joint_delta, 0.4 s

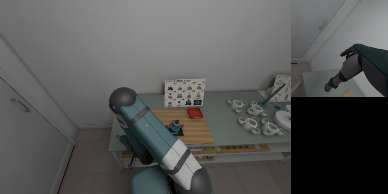R joints -36 58 147 -90 2, 367 246 1024, 37 30 -88, 73 49 48, 72, tips 15 -12 123, 16 105 124, 6 44 79. Torso joints 857. Camera 18 159 1809, 67 -12 -73, -18 -98 0

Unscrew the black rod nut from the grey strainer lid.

R520495493519500482t500514501i499489501m500500495
